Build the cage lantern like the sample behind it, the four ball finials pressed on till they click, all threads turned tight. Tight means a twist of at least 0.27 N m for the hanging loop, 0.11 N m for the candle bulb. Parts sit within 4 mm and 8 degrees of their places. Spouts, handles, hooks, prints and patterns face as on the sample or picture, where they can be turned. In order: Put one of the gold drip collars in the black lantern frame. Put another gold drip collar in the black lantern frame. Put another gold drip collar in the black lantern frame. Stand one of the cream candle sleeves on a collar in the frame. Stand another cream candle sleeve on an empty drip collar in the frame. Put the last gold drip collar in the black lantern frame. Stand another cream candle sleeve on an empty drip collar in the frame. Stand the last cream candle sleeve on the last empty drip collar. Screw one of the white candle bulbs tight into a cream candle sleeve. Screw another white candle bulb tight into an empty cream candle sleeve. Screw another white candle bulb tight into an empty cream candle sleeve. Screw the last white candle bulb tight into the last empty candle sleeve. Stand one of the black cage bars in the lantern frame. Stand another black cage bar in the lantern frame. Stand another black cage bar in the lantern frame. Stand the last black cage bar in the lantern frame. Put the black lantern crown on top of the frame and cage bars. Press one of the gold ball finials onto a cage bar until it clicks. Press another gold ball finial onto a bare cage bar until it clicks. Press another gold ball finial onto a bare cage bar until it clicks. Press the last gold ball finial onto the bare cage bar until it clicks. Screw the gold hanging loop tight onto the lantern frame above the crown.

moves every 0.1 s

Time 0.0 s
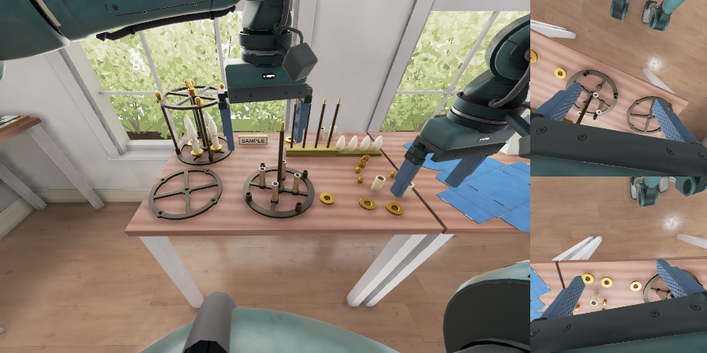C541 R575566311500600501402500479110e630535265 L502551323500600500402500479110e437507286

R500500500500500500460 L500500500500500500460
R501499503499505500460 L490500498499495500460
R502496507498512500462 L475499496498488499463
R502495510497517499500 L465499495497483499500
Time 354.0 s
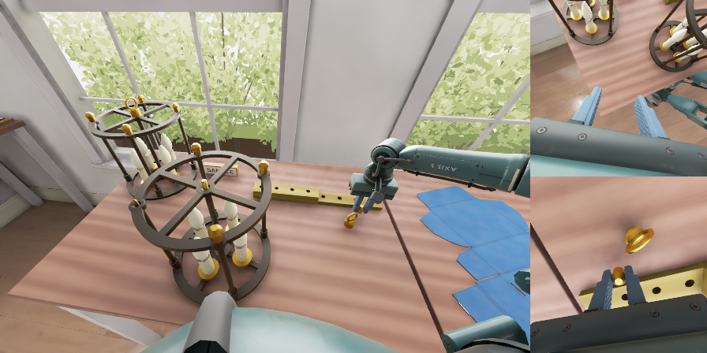C541 R578623346500600501402500518020e619548287 L375547307529591531573500432051e368531223

R485451496e501486500
R478452494499499500500
R473454492
R469457490
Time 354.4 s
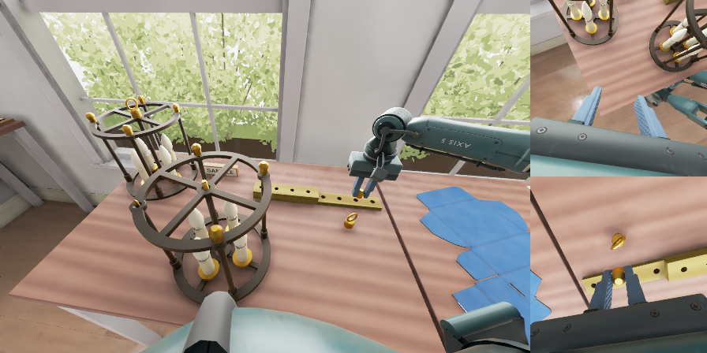C541 R570603344500600501401500517020e619543288 L375548307529591531573500432051e368531223

R465458489
R462461489
R461464488
R460466488
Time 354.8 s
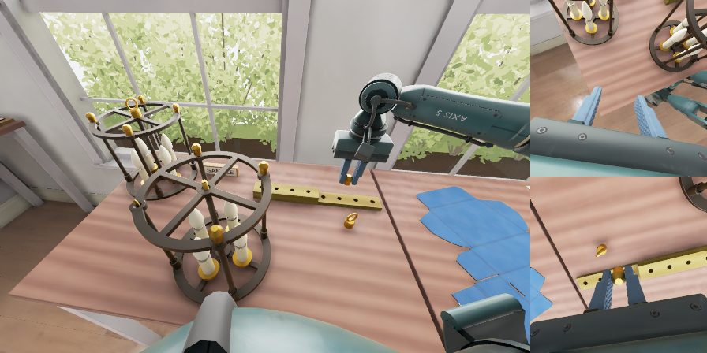C541 R554586339500600501401500517020e613538295 L375548307529591531573500432051e368531223

R459467487500499500500e477483520
R458468487e474480520
R457468486e471481520
R456470486e468481519
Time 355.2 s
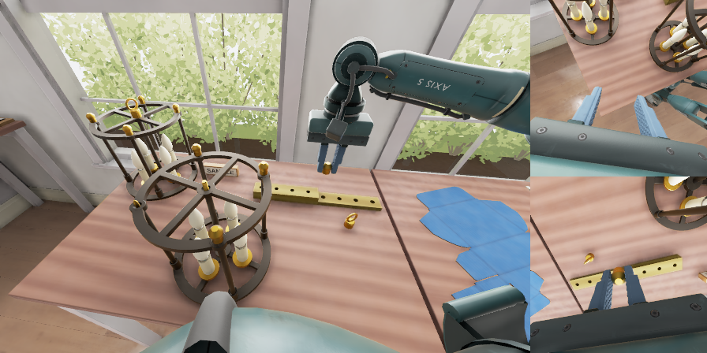C541 R538574334500600501401500516020e602531303 L375548307529591531573500432051e368531223

R456471486e466480517
R455473485e465480515
R454475485
R453478484500499500500
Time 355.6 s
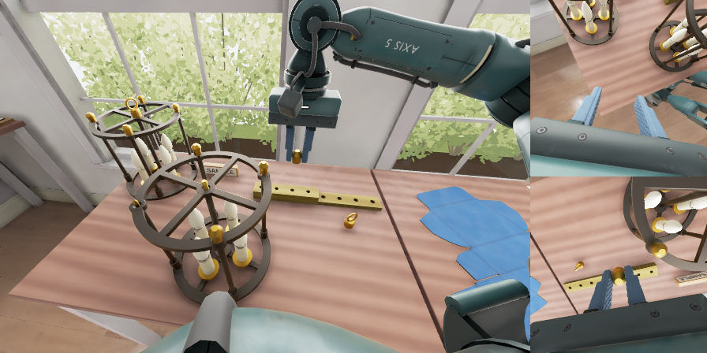C541 R516560327500600501401500516020e587522310 L375548307529591531573500432051e368531223

R453480484
R452483484
R450486483e455483503
R449491483
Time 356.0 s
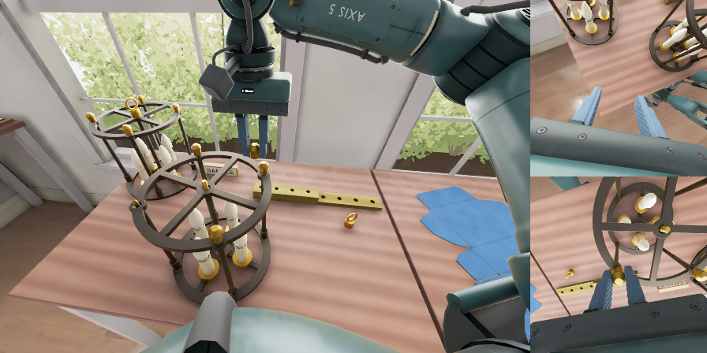C541 R495552320500600500401500515020e567515313 L375548307529591531573500432051e368531223

R449494483
R448497483
R448500483
R448503483
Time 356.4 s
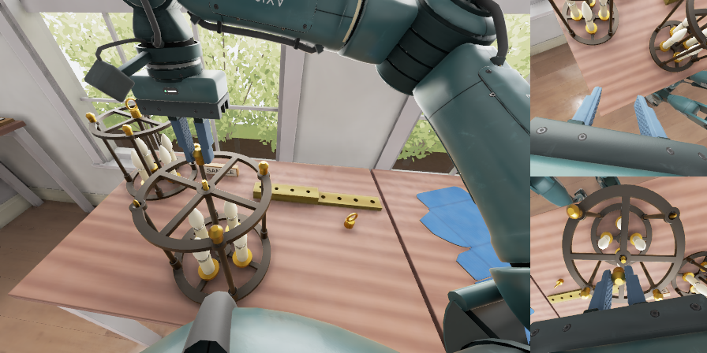C541 R473551312500600500401500515020e545512312 L375548307529591531573500432051e368531223

R449506484501500501500
R450509484
R452513484501499501500
R465519489
